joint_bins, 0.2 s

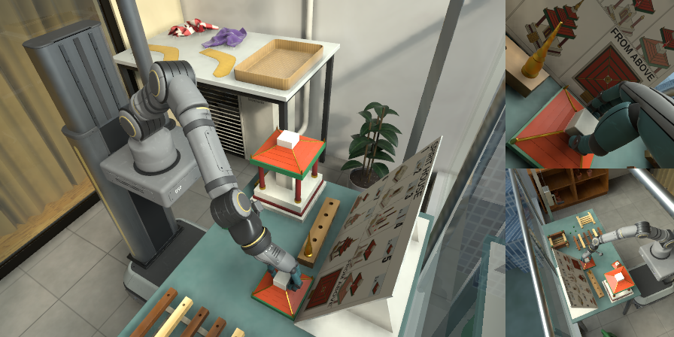R joints 6 44 -23 86 63 29 -68, 597 -162 47, 0 0 -100, 100 0 0, 31, tips 13 17 105, 18 60 106, 4 61 105. Torso joints 465. Camera 784 -498 708, -44 62 -66, 85 52 -8

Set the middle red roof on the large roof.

128 128 128 128 128 128 128 46 128 130 128 128 130 128 128 126 128 128
